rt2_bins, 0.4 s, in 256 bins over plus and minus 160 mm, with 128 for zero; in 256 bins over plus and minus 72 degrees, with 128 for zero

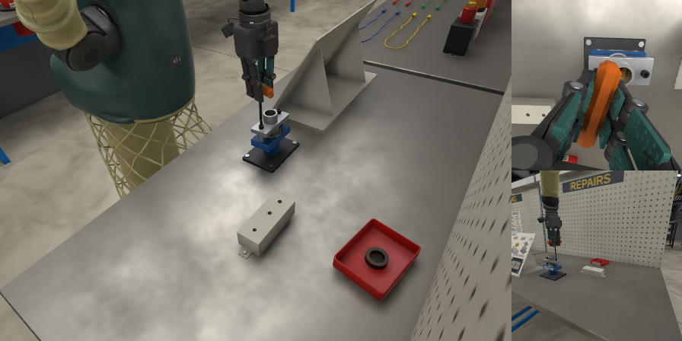R 604 -115 1077, 1 0 -100, 28 96 1, 16. Base. Camera 1014 -677 1458, -46 58 -67, 82 57 -6

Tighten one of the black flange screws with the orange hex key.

0 128 127 128 128 129 44 255 128 128 128
